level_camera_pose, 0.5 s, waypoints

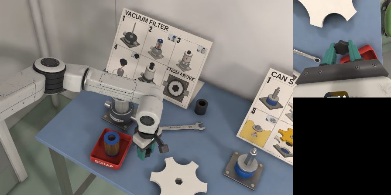R 55 1000 646, 1 100 0, -69 0 -72, 36. Camera 1065, 4 74 67, 100 -6 0
R514750412501600500431500428036

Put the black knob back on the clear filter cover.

R510718419500600500452500412026
